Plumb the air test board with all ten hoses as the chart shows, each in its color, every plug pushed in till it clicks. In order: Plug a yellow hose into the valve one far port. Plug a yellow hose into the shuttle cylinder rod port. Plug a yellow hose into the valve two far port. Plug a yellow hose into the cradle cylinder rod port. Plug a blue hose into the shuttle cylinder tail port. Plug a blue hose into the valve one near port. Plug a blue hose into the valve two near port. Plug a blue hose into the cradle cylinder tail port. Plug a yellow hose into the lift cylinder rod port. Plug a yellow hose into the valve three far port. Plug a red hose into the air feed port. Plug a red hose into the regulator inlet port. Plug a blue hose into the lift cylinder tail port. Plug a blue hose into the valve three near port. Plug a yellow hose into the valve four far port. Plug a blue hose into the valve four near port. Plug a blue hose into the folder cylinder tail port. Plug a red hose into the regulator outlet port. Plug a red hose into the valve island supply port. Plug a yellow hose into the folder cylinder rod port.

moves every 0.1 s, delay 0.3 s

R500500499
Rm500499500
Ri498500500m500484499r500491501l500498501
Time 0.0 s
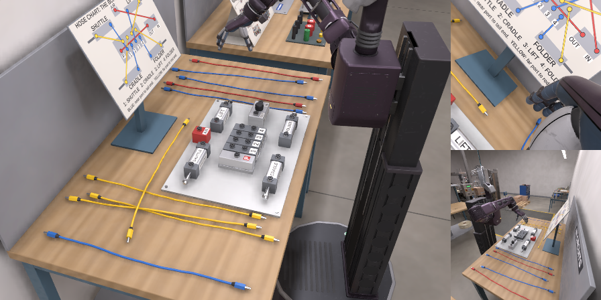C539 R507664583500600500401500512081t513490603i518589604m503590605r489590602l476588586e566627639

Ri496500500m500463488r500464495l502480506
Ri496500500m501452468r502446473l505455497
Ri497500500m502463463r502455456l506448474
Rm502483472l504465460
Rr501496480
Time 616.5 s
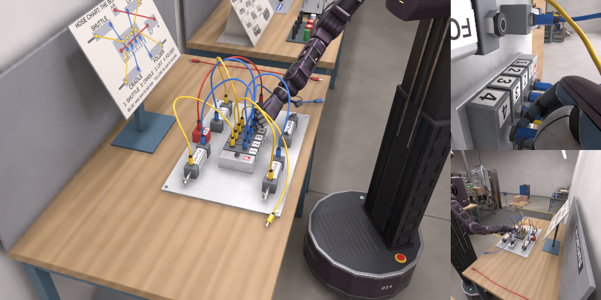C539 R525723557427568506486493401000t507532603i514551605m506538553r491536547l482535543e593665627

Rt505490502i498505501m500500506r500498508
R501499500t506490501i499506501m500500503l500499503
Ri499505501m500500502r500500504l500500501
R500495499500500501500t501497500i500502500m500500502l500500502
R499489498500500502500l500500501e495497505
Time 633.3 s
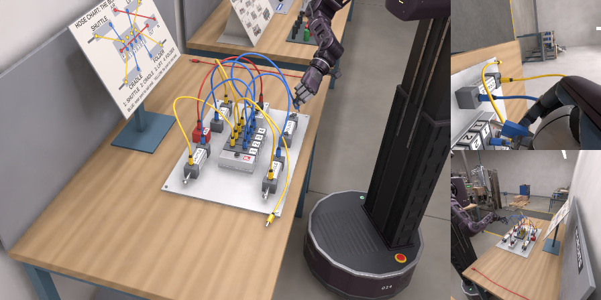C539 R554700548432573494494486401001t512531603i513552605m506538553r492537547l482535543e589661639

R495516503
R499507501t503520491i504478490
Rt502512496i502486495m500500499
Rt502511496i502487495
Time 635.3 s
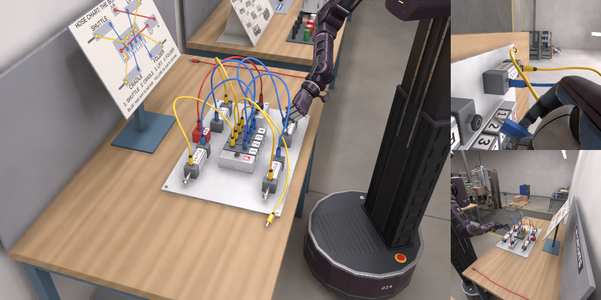C539 R548714550427568497496490401002t513530605i513551604m506538553r492537547l482535543e592663636

hold
Ri503486495
hold
hold
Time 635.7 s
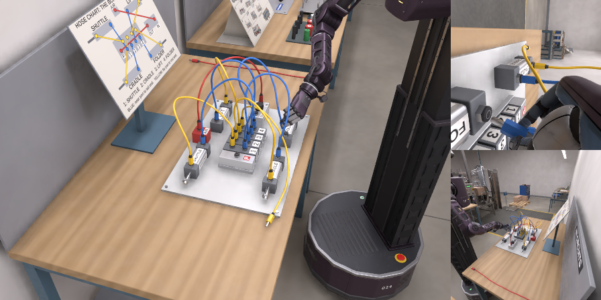C539 R548716551427568500496495400002t513531604i513552605m506538553r492537547l482535543e591663636

hold
hold
hold
R501500498
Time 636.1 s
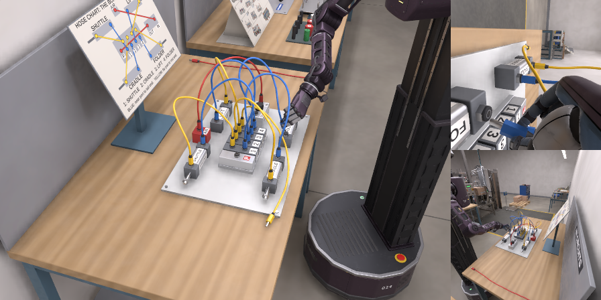C539 R548716551427568500496495400002t512531604i514552605m506538553r492537547l482535543e591663636

R502501497
R502502497
R502503498
R502504499t502512496e499499498
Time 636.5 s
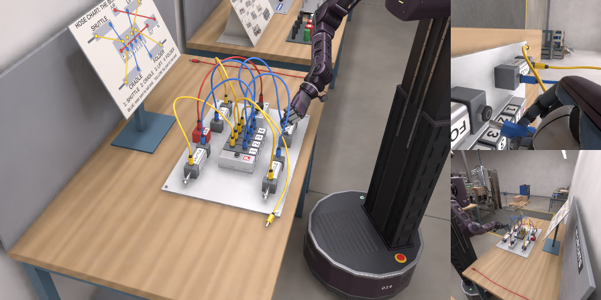C539 R548716550427568500496495400002t512531604i515552605m506538553r492537547l482535543e591663635

R503505499
R502504499
R503504499t504515494i502483493
R504503499t506518493i502480491
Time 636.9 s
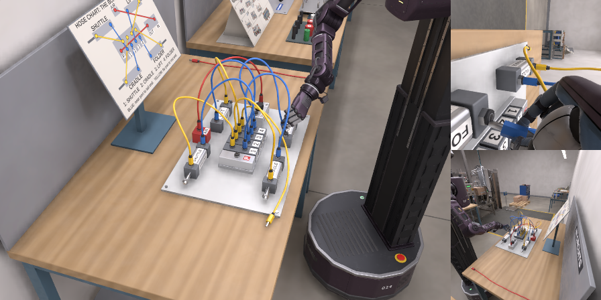C539 R548717550426568500496495400002t511531604i514552605m506538553r492537547l482535543e592663635

R505503498t507521491i503477489
R506503498t507523489i503475487
R507503498t508526487i504473485
Rt509527486i505472485
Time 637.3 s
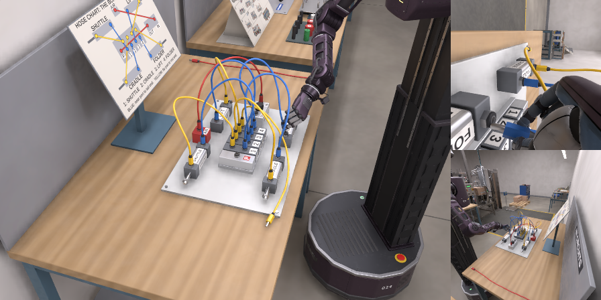C539 R549717550426568500496495400001t510531604i515552605m506538553r492537547l482535543e592663634

Rt510527486
Rt508528485
hold
hold
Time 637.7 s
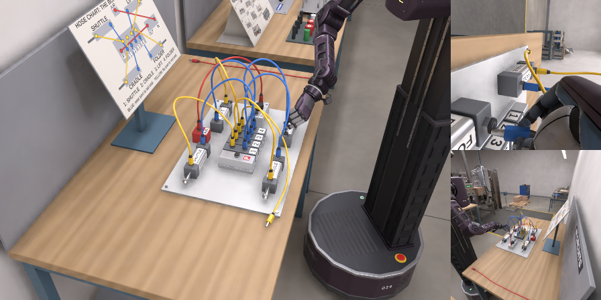C539 R551717549426568500496495400000t509532603i513551605m506538553r492537547l482535543e593664634

hold
R501502500
hold
R500501500t508525488i504473487
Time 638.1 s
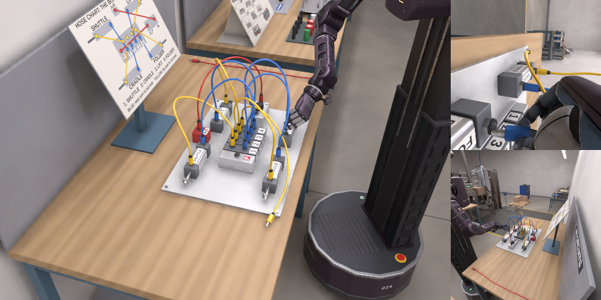C539 R551717549426568500496495400000t508533603i514552605m506538553r492537547l482535543e593664634

R497499501t508522490i504476489
R493496502t507520492i503478491
R491494503t507518493i503479492
R492494502t506511496i502487495
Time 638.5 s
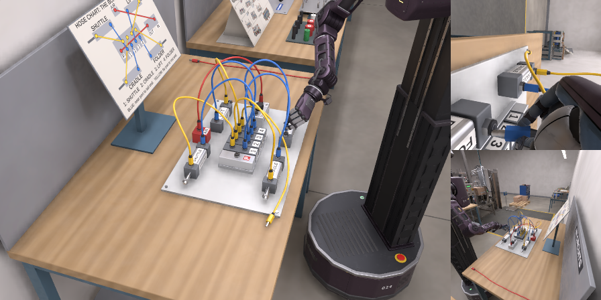C539 R551717549427568500496495400000t507533603i514552605m506538553r492537547l482535543e593664634

Rt504507498i501492497
hold
R501499499t500508498i501492498
Rt499508498
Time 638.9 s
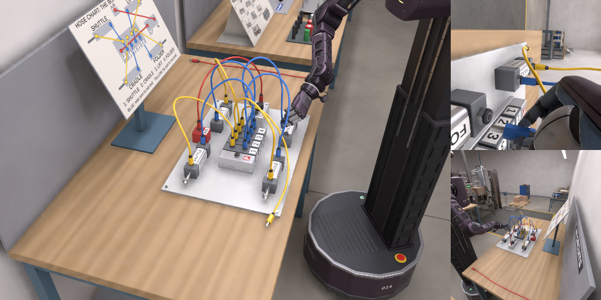C539 R548716550427568500496495400001t511531604i513552605m506538553r492537547l482535543e591662635

hold
hold
Rt499508497
Rr500500501
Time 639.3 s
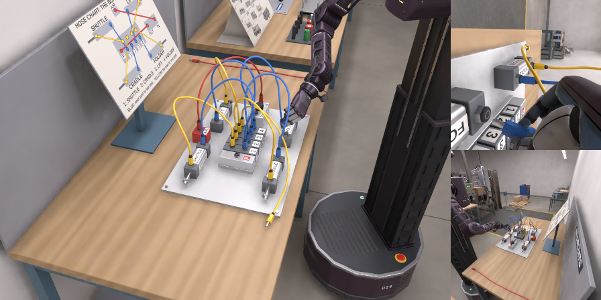C539 R548715550427568500496495400002t512530604i513553605m506538553r492537547l482535543e591662635

Rt499507497
Rt499507497
R502501499
R504502499
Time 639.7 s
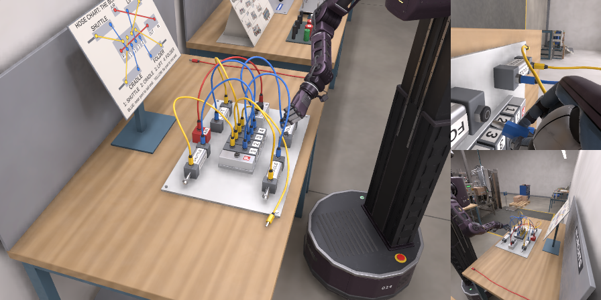C539 R548715550427568500496495400002t511531604i513553605m506538553r492536547l482535543e591662635

hold
hold
hold
R501500499
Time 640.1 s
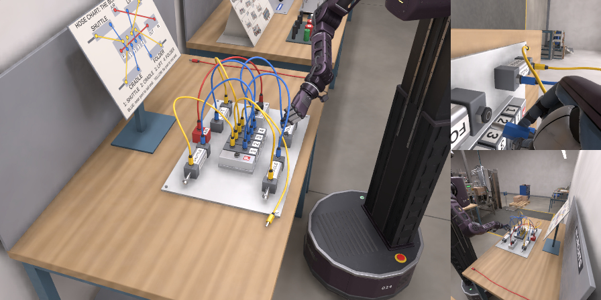C539 R549716550427568500496495400002t510531604i513553605m506538553r492537548l482535543e591663635

hold
R502501499
hold
hold
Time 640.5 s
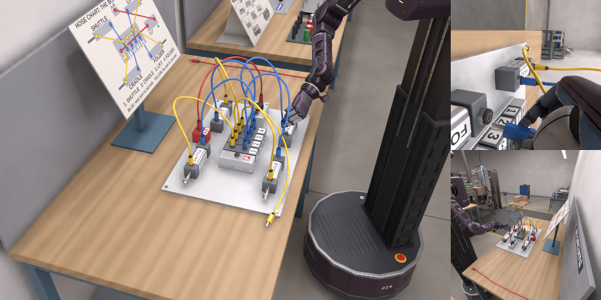C539 R549716550427568500496495400002t510531604i513553605m506538553r492537548l482535543e591663635

hold
hold
hold
hold
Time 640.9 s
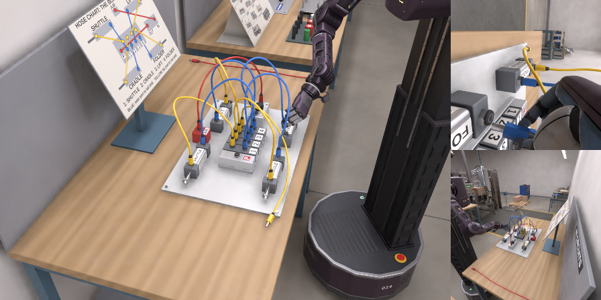C539 R549716550427568500496495400002t510531603i513553605m506538553r492537548l482535543e592663635

hold
hold
R502500497
R503500495
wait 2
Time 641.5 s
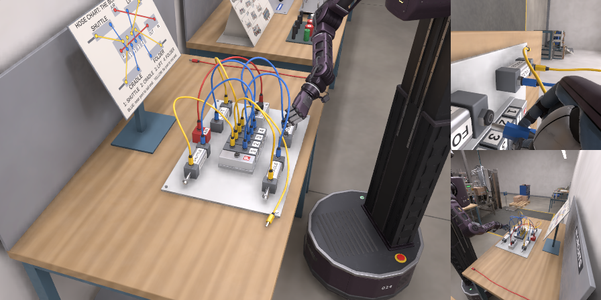C539 R549716550427568500496495400002t510531603i513553605m506538553r492537548l482535543e592663635

hold
hold
hold
hold
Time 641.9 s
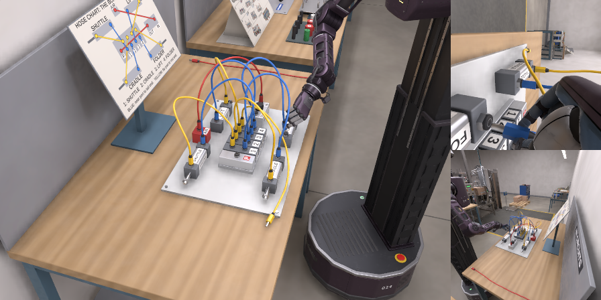C539 R550716549427568500496495400002t510531603i513553605m506538553r492537548l482535543e592663635

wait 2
R501499498
R502500497
R502501497
R502503499
R502504499
R502505500
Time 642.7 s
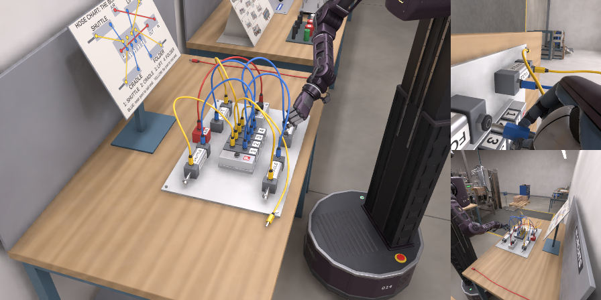C539 R550716549427568500496495400002t510531603i513553605m506538553r492537548l482535543e592663634

R503504500
R505503500
hold
Ri502490497
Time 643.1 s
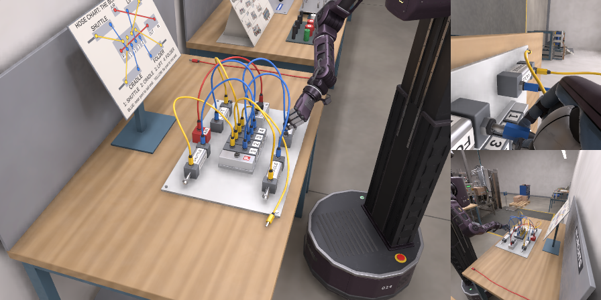C539 R551718549427568500496495400002t509531603i513553605m506538553r492537548l482535543e593664634

Rt505510498i502489497
Rt504507499i501492498
Rt504508498i501491497
R501503501t504514495i502485495m500500501r500499500l500500501
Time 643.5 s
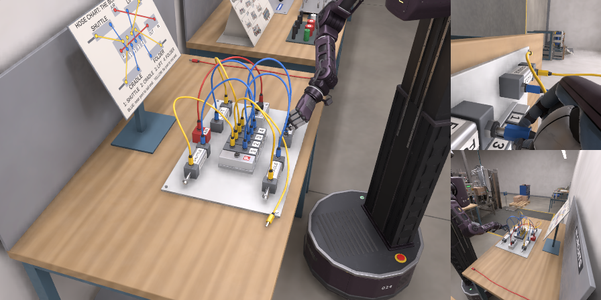C539 R552718549427568500496495400002t509531603i513553605m506538553r492537548l482535543e594664634

R501506502t505522490i504478490
R501509503t505526487i505474487
R500511502t506528485i506471485r500500499
R500513501t506529485i505470484m500500499l500500499
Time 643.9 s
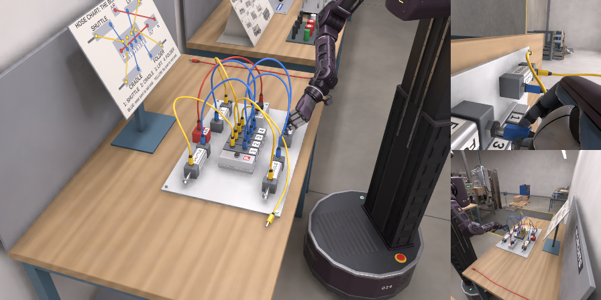C539 R552719549427568500496495400001t510531604i513552605m506538553r492536548l481535543e594665634

R500515501
R500515502
hold
hold
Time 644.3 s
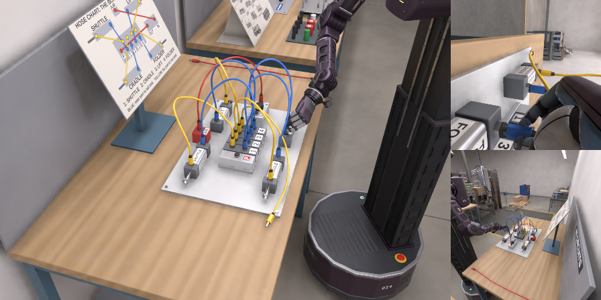C539 R552721549426567499496495400000t508533603i513552605m506538553r492536547l481535543e596666633

hold
R500504501t511525488i506472486m499500501r500500501l501500501
R501501500t509511496i503484494m499500502r500500503l501499503
R501500500t508495501i501498499m499500505r500498507l501498506
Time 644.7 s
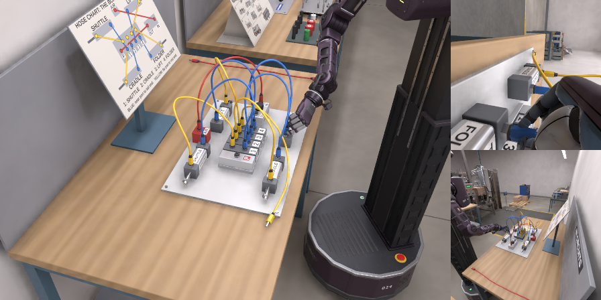C539 R552723549426567499496494400000t505533602i513552605m506538553r492536547l481535543e597666633

Rt507490502i500504500m500499505r500499504l500499504
Rt506489501
R502499500i499503500m500500502r500500502l500500501
R505495499t500497500m500500502l500500501
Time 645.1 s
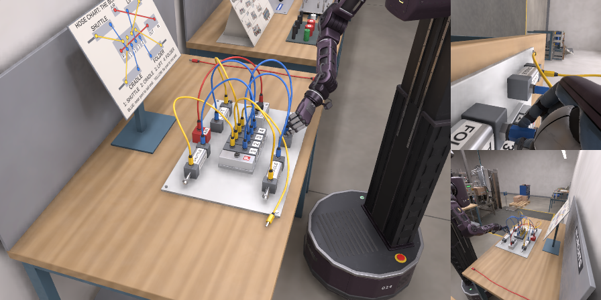C539 R552723550427568500496495400004t511529604i513554605m505537557r492534552l482533547e596666633

R508492499i500499500
R510487499i500499500m500500502r500500502l500500501
R513482499m500500502e496497507
R516473499l501500501
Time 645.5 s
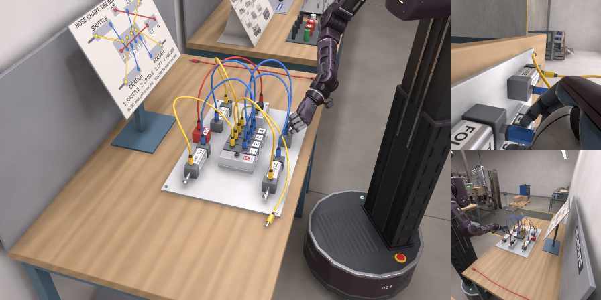C539 R554721550427568500496495400013t513522604i513557605m505537559r492534554l482533548e596666634

R520465500m500500502
R522455506
R522448514499500499500
R519448526495501496500e495486535
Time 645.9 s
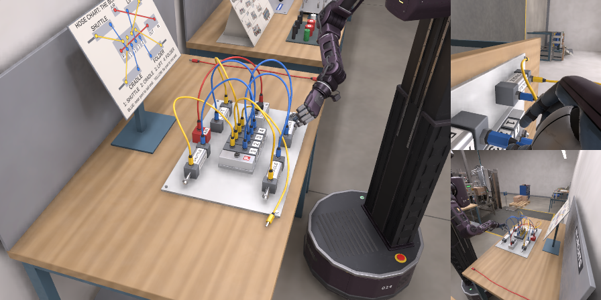C539 R560711550427568500496495400012t513522604i513556605m505537561r492534555l482533549e595665638

R514454538490501493500
R511465550484500489500
R510475558479499485500
R509486563477498482500
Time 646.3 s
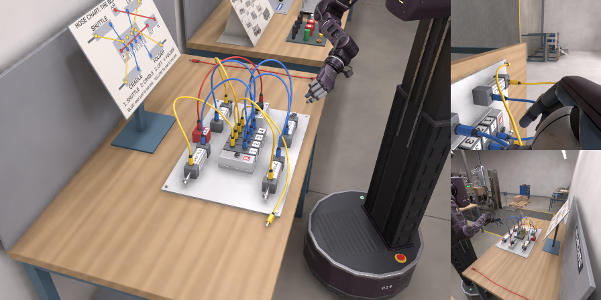C539 R568691559430572495495489401012t513522604i513556605m505537562r492534555l482533550e594659651

R509493562477497482500
R508497554482496484500
R507500545486495486500
R506502539489495487500
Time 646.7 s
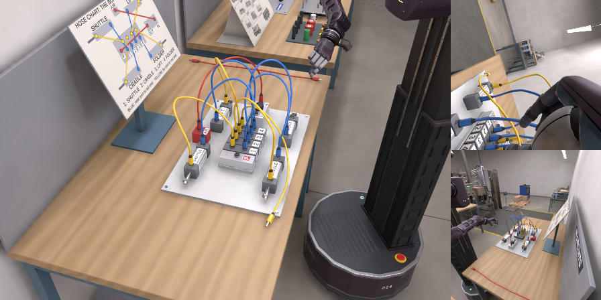C539 R573683583448580470491461409012t513522604i513556605m505537562r492534555l482533550e605641682

R506505545491494486500
R507505554492493484500
R508505561494493481500
R507506563497493480500e503465513
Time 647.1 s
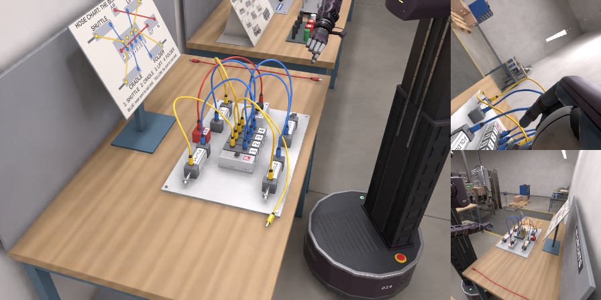C539 R576684601467582454489448416012t513522604i513556605m505537562r492534555l482533550e620630693

R506509562503494480500
R506513560508495479500
R507518558514496479500
R507524556518497478500
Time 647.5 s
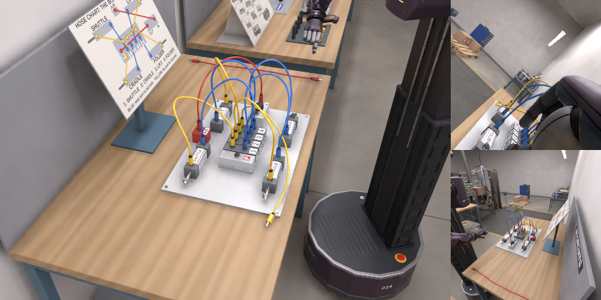C539 R581686626494585448483448417012t513522604i513556605m505537562r492534555l482533550e623617698

R507532551522498479500
R507540546524501479500
R506548537523502482500
R504554527520503485500
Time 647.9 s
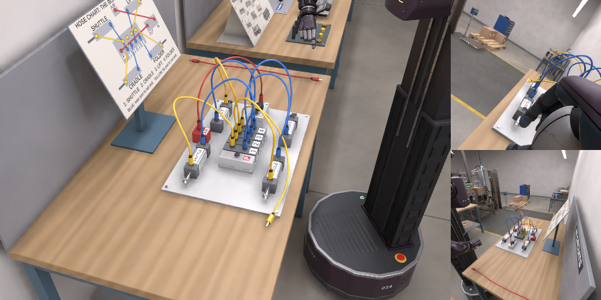C539 R585696648522592467475473407012t513522604i513556605m505537562r492534555l482533550e616610698

R503554517515502490500
R502549510
R501539504
R501530501502500500500
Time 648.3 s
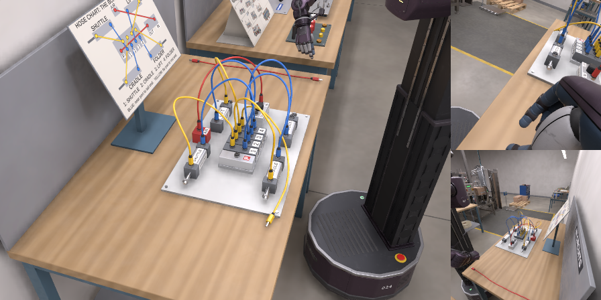C539 R588716661541591490469504405012t513522604i513556605m505537562r492534555l482533550e618627694

R501519499
hold
R500502499
hold
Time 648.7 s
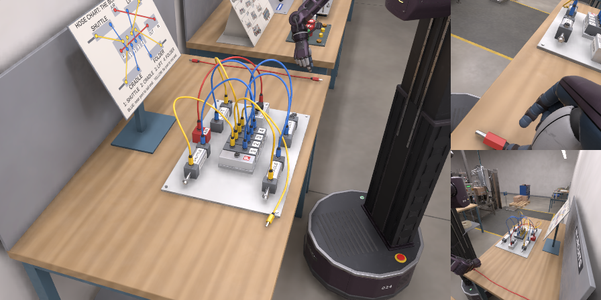C539 R588729663542590492469507405012t513522604i513556605m505537562r492534555l482533550e617639688

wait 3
R499499499
hold
hold
R500501499t500498500i500502500
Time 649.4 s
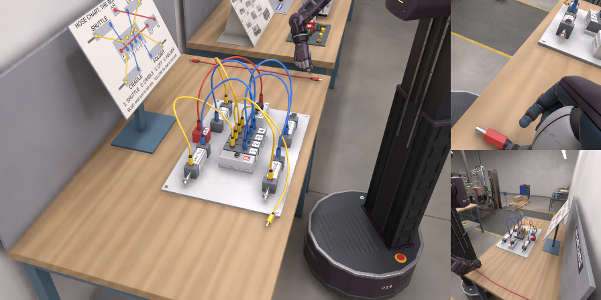C539 R588729663542590493469507405012t513522604i513556605m505537562r492534555l482533550e617639688

R504507498
R508513496
R510517495
R510517496500500499500
R509517497
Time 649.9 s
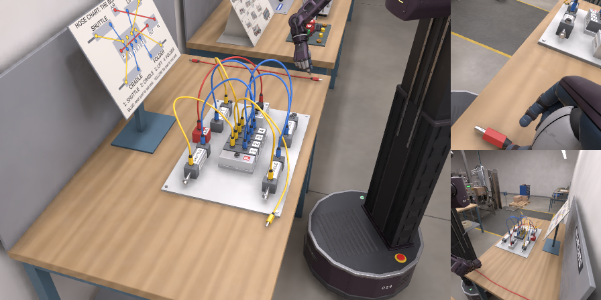C539 R589731662542590493469507405014t513521604i513558605m505537562r492534555l482533550e617641686

R507515497
R504509498
hold
Ri499503501
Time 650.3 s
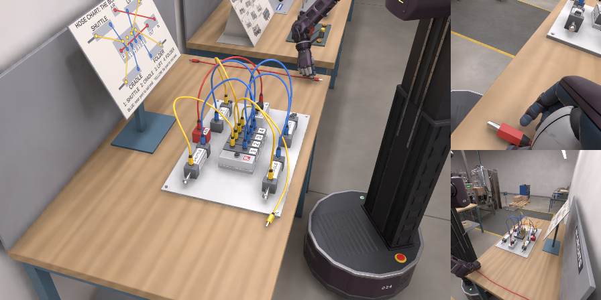C539 R592738661543590493469507405015t513520604i513558605m505537562r492534555l482533550e618646683

R504505501i499504501
hold
Rt500505500i499499501
hold
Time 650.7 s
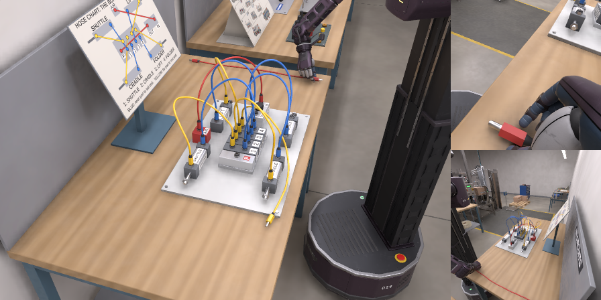C539 R592738661542590492469506405013t513520604i513556604m505537562r492534555l482533550e618646682

hold
Rt500504500i500498501
Rt500504500i500497501
hold
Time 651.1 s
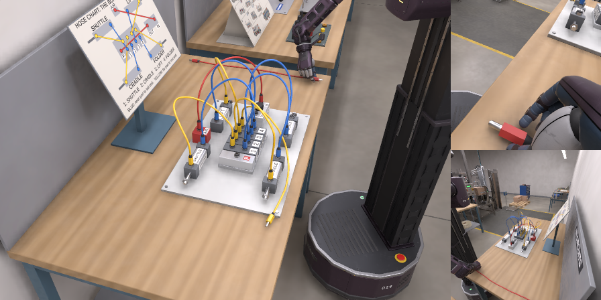C539 R592738660542590492469506405009t513524604i513555605m505537562r492534555l482533550e618646682

Rt500504500i500496500
Rt500499500
Rt501511496i502488496m500500499r500500499
Rt503522490i504477490m500500497r500500497l500500498
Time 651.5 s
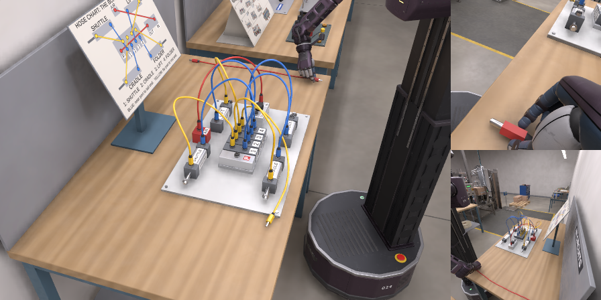C539 R592738660542590491469506405005t513528605i513554606m505537562r492534555l482533550e618646682

Rt504530485i506469484
Ri505471485m500500497
Rm500500497r500500498l500500498
Rr500500498
Rm500500497r500500498l501500498
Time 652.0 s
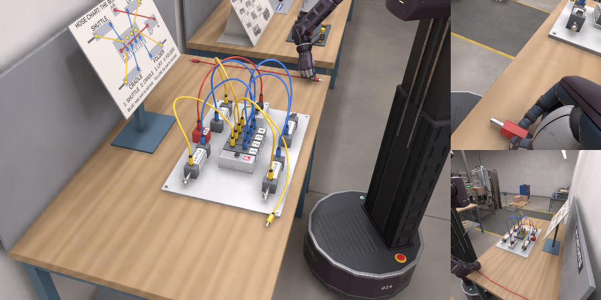C539 R593739660542590492469506405001t513530603i513551604m505537560r492534553l482533548e618646682

hold
Rm500500498r500500498l500501498
Rm500500498l500500498
R503504501
Rm500500498r499501498l500501499
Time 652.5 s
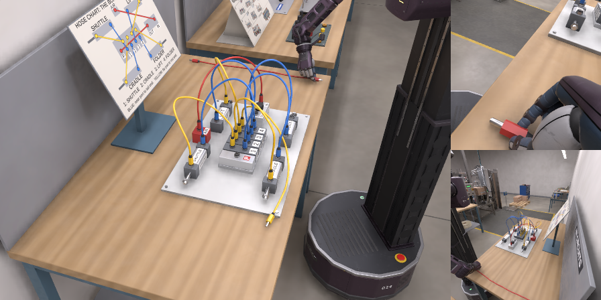C539 R593739660543590492469506405001t513530604i514551604m505537555r492534550l482534544e618646682

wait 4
R503501501i505473486m500501499r500501499l500500499
R503497501
R502486501
R501471500t504525488i505476489
R500470499t502517493i503483494r500501499
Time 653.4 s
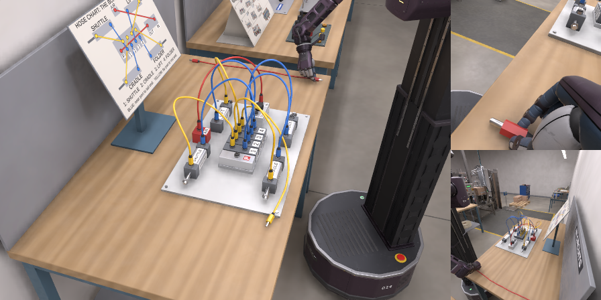C539 R593738661543590492469507405001t513530604i513551604m505538553r491535547l482535543e618646683

R500483498t502514495i502487496
R500495498t502512496i502488496
hold
hold
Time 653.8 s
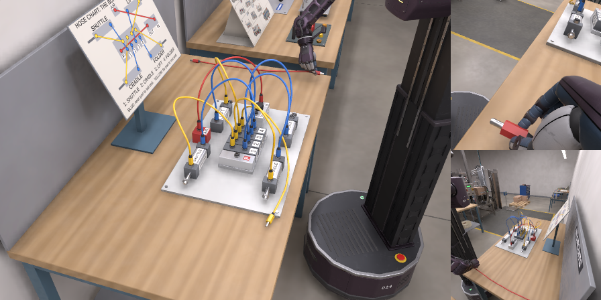C539 R593729661543590493469507405002t513530604i513551605m506538552r491536547l482535542e619637689

R502479497
R504458495
R505446495t502515494i502486495
R506446494t502518493i503483494
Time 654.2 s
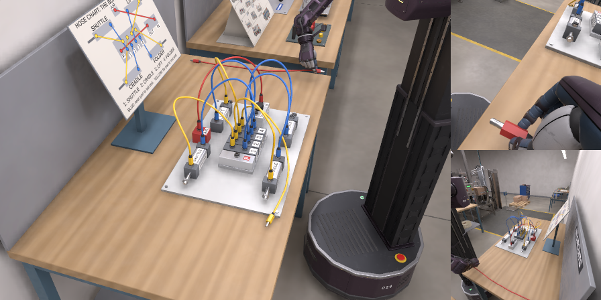C539 R593728661543590493469507405003t513529604i513551605m506538552r491537546l482535542e620634691

R505446493499500500500t503521491i504480492
R505446492t503524489i504478490
R504446493t504527487i505475488
R504450494t505529485i506473485
